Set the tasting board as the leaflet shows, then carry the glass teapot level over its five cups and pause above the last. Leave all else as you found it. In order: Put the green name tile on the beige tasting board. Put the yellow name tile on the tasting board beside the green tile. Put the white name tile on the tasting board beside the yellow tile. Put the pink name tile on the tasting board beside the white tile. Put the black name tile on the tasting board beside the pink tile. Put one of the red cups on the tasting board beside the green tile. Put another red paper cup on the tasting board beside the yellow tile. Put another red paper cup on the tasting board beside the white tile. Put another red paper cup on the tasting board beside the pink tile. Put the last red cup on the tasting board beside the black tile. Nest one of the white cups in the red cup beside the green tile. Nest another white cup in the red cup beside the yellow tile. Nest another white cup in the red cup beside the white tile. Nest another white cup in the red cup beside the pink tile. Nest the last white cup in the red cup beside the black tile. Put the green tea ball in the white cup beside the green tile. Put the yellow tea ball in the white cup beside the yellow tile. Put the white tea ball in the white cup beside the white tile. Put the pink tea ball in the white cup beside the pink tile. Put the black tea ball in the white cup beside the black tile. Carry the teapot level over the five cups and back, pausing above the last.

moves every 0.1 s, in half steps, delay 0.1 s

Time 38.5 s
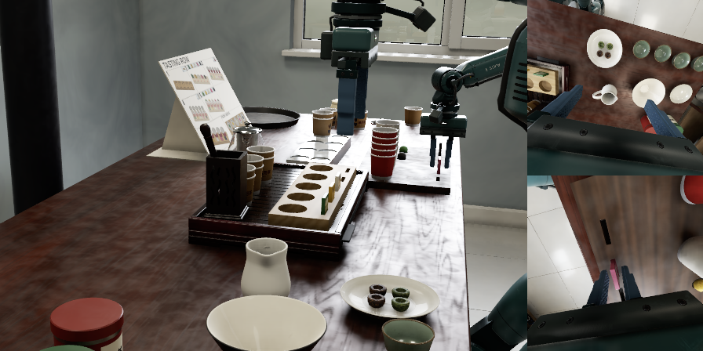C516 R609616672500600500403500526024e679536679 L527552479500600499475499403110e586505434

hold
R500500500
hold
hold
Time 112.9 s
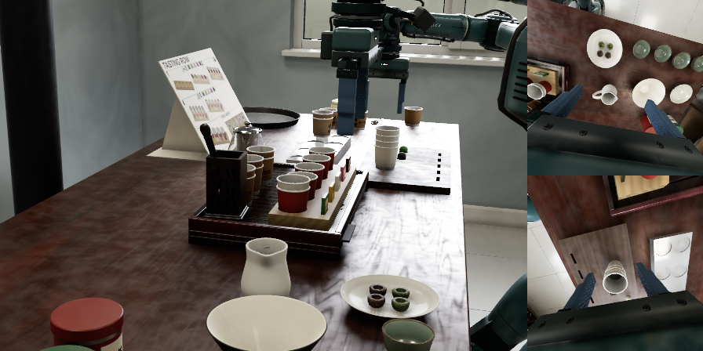C516 R572581671499600500403499526072e647534686 L527552479500600499475500403110e586505434

R525538548
R509534518
R500520500
R499508498
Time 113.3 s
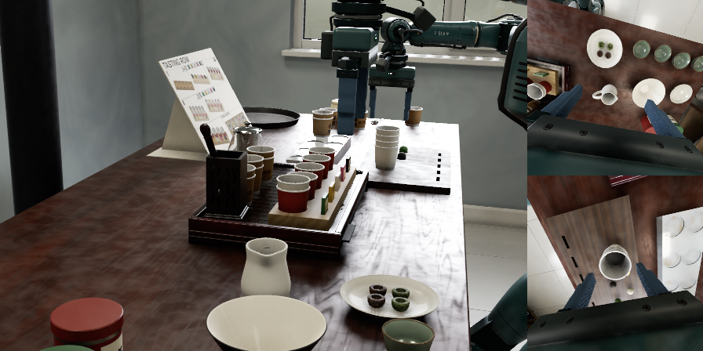C516 R576588679500600500403500526072e651535686 L527552479500600499475500403110e586505434

hold
hold
hold
R499514498
R499530498500500500497
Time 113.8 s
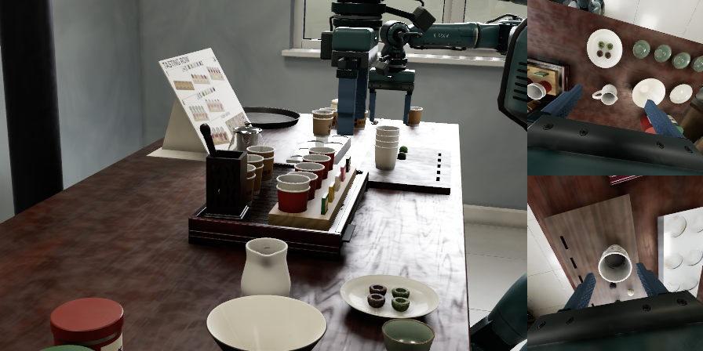C516 R576589679500600500403500526072e651535686 L527552479500600499475499403110e586505434

R500536500
R500530500500500500497
R500518500
R500506500500500500497
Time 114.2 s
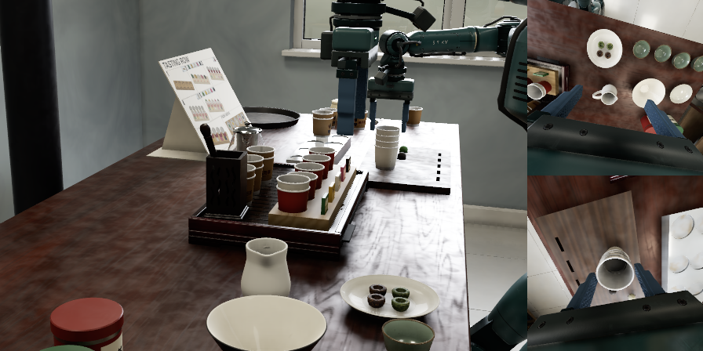C516 R576596679500600500403500526066e650536686 L527552479500600499475499403110e586505434

hold
R502500499500500500497
hold
R500500500
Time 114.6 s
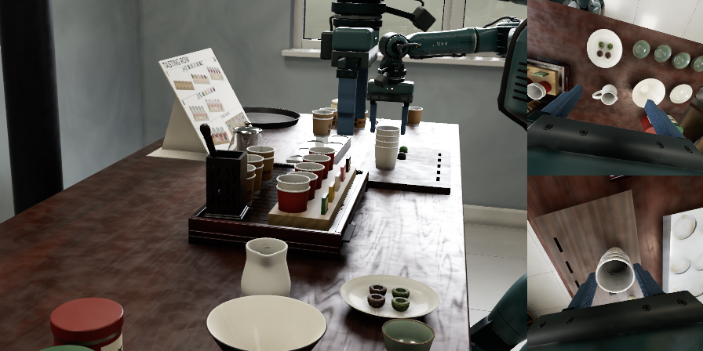C516 R576596679500600500403500526063e651536686 L527552479500600499475499403110e586505434

hold
R500500500500500500497
R500500500500500500496
R500500500500500500508
hold
